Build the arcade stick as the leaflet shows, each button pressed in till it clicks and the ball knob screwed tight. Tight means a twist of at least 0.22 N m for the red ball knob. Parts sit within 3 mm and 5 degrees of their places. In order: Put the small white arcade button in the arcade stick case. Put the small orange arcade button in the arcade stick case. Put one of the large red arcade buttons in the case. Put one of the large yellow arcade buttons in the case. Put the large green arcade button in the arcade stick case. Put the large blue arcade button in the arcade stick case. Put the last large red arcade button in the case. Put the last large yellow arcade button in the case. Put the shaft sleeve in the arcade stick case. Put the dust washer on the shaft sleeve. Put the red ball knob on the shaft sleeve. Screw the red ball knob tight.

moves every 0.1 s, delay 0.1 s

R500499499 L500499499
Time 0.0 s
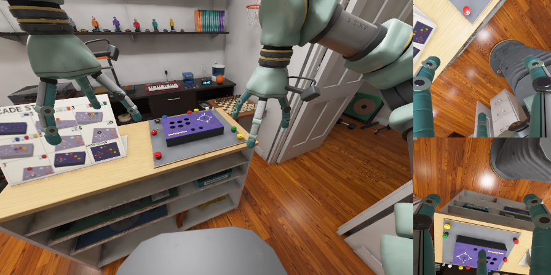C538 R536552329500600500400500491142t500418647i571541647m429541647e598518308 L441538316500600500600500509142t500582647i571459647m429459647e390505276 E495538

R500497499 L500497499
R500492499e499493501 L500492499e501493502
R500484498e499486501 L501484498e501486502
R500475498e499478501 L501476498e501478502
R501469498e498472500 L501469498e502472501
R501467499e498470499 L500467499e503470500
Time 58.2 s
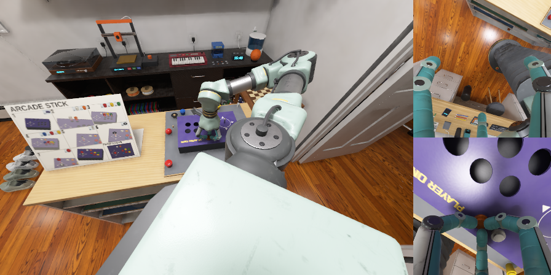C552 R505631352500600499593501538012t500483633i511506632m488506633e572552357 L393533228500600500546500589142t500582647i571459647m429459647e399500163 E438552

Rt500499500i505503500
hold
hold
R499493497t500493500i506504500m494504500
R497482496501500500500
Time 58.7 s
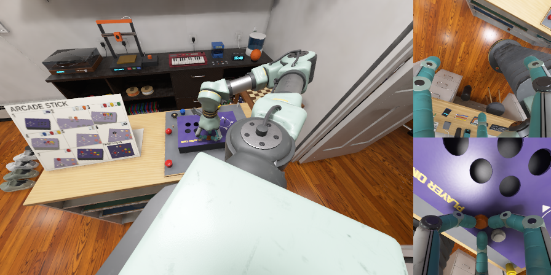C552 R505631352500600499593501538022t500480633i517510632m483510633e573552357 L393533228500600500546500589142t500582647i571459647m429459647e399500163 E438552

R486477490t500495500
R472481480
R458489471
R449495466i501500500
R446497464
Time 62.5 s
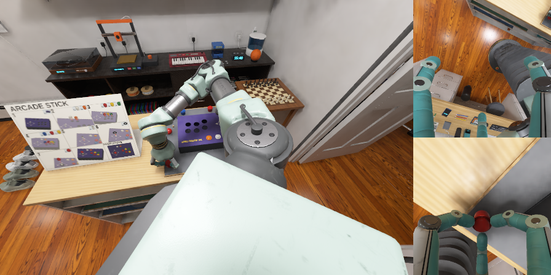C552 R459641323500600500593500538027t500479633i519511632m481511633e509564369 L394533228500600500546500589142t500582647i571459647m429459647e400500163 E438552

Rt500503500i496498500m505498500
Rt500504500i496497500m505498500
Rt500504500i496497500m505497500
Rt500500499i499499499m502498498
Rt500502497i496497496m505497495
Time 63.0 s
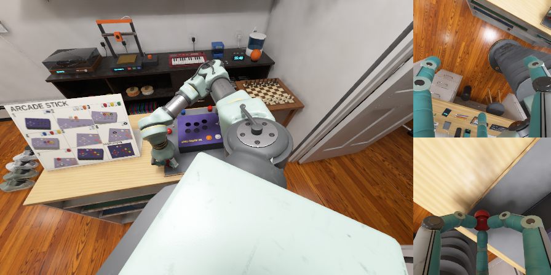C552 R459641323500600500593500538018t500482634i515509633m486508634e509564369 L394533228500600500546500589142t500582647i571459647m429459647e400500163 E438552

Ri495497496
Rt500503498i495498497m504497497
Rt500504498m505497497
Ri494497497m506497497
Rt500505497i493497496m506496496
hold
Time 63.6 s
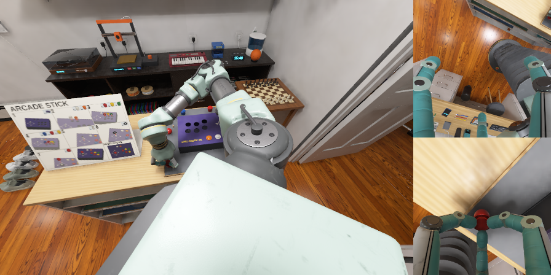C552 R459641323500600500593500538018t500481632i515509632m486508632e509564369 L394533228500600500546500589142t500582647i571459647m429459647e400500163 E438552

hold
R501486499
R501471500
R501452501
R505443504
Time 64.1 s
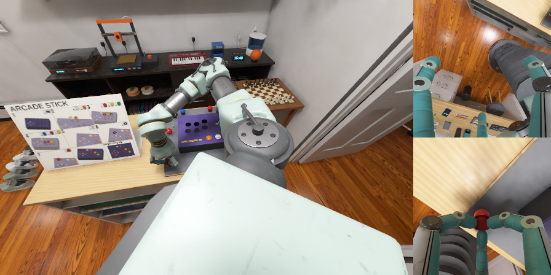C552 R459636323500600500593500538018t500482632i515509632m486508632e509562369 L394533228500600500546500589142t500582647i571459647m429459647e400499163 E438552

R517449517
R530463532
R541480544i493496495
R546491550
R548497552
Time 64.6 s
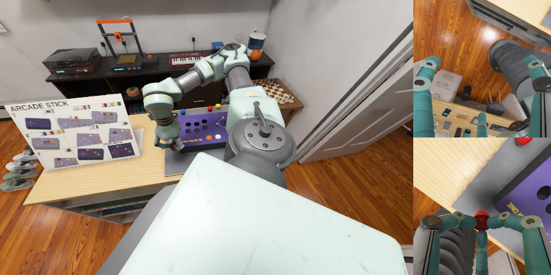C552 R469620334499600500593500538018t500481632i515509632m486508632e525552371 L394533228500600500546500589142t500582647i571459647m429459647e400500163 E438552

R548499553
R548499552
R547499552
R546499551
R544500548
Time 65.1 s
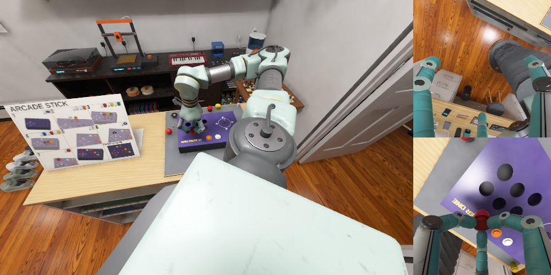C552 R488620357499600500593501538018t500481632i515509632m486508632e556552365 L394533228500600500546500589142t500582647i571459647m429459647e400500163 E438552

R534507537
R523513523
R512512511
hold
hold
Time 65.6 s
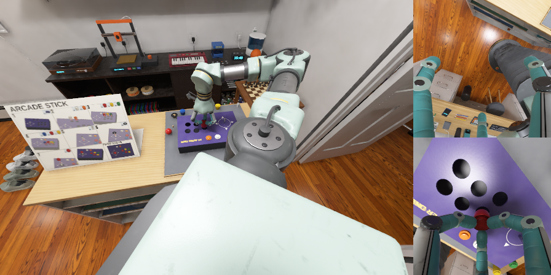C552 R499624369500600500593501538018t500481632i515509632m486508632e568552359 L393533228500600500546500589142t500582647i571459647m429459647e399500163 E438552

hold
hold
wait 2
R500501498
R500504497
R501506497
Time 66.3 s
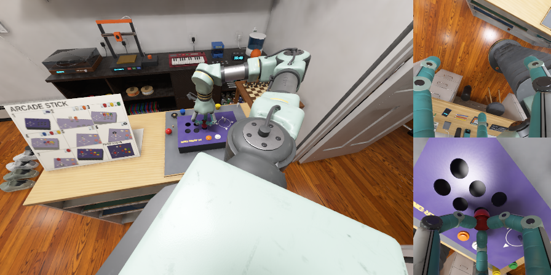C552 R499624370500600500593500538018t500481632i515509632m486508632e568552359 L393533228500600500546500589142t500582647i571459647m429459647e399500163 E438552

R501508498
R501510499
R501513499
R500513499i493495495
R500512499
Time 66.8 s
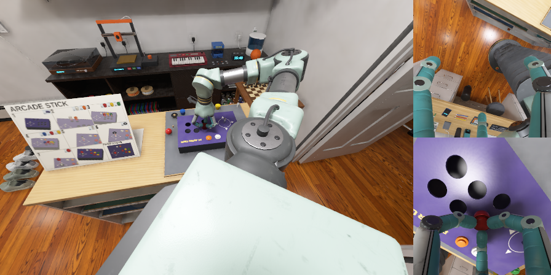C552 R500629369500600500593500538018t500481632i515509632m486508632e568552359 L393533228500600500546500589142t500582647i571459647m429459647e399500163 E438552

R500509499
R500507499
hold
R500503499
hold
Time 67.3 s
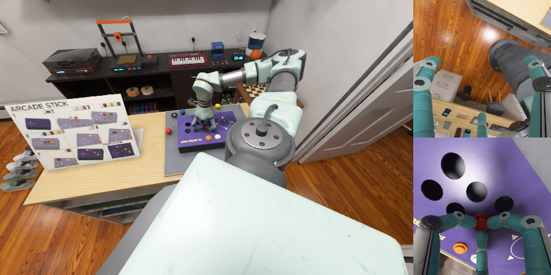C552 R499632370499600500593500538018t500481632i515509632m486508632e566552361 L393533228500600500546500589142t500582647i571459647m429459647e399500163 E438552

hold
R501499499
R501496499
R501495499
hold
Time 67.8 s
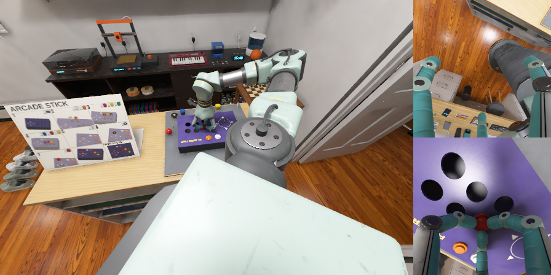C552 R500632369500600500593500538018t500481632i515509632m486508632e567552360 L393533228500600500546500589142t500582647i571459647m429459647e399500163 E438552

hold
R500496498500500500500
hold
hold
Rt500503498i497497497m503498498
Rt500499500i500499500m500499500
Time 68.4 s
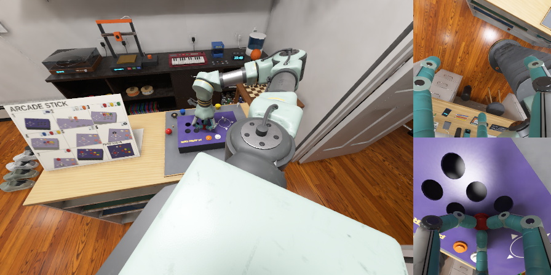C552 R500632369500600500593500538018t500481633i515508632m486507633e567552360 L393533228500600500546500589142t500582647i571459647m429459647e399500162 E438552

Rt500498500i501501500m499501500
Rt500496500i503502500m497502500
Ri504503500m495503500
Rm495503500
Rm497502500
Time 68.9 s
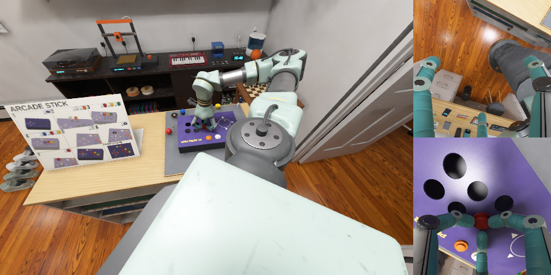C552 R500631369500600500593500538024t500478632i517509632m484509633e567552360 L393533228500600500546500589142t500582647i571459647m429459647e399500163 E438552

hold
R503493498t500496500i504503500m496503500e501503498
R506481496e507502495
R518477490e520502487
R536481481e536503476
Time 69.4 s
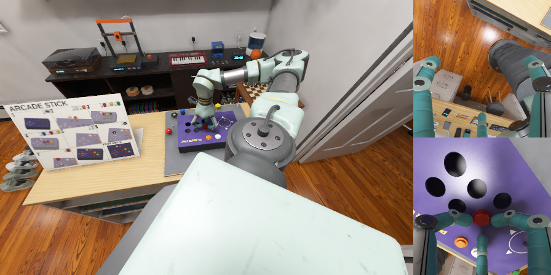C552 R501628369500600500593500538035t500474632i522513632m478513633e568552359 L393532228500600500546500589142t500582647i571459647m429459647e400499163 E438552

R552490473500500499500e548502466
R561495468e555501456
R563497467e554499450
R564498467e552495444
R563499467e550492438
